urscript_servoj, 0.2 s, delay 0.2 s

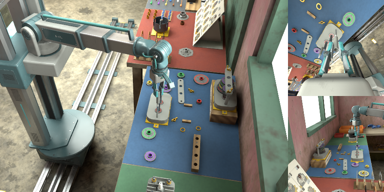R joints 22 100 122 122 0 -100 28, 694 -258 208, 0 0 -100, -77 -64 0, 14. Torso joints 628. Camera 788 -1183 1134, -12 69 -72, 99 17 0
servoj([0.3817, 1.7384, 0.122, 0.122, 0.0013, -1.7420, 0.4969])
rq_move(219)
set_torso([0.628])

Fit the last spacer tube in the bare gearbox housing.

servoj([0.3830, 1.7098, 0.124, 0.124, 0.0066, -1.7351, 0.4965])
rq_move(255)
